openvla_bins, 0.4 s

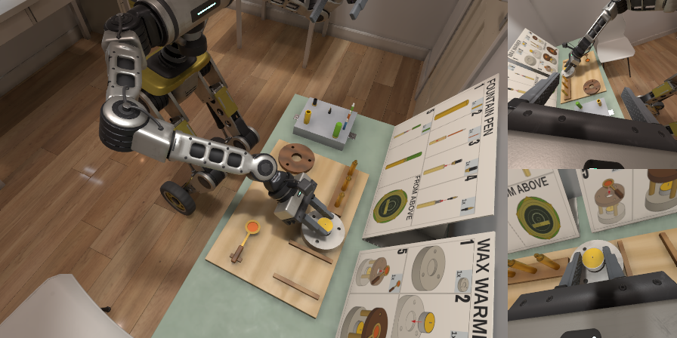R 166 128 749, 73 63 26, -44 73 -53, 37. L 199 -387 798, -48 87 -12, -66 -26 70, 110. Camera 747, 2 -58 -82

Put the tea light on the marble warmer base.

128 129 129 128 128 128 0 128 128 128 128 128 128 255
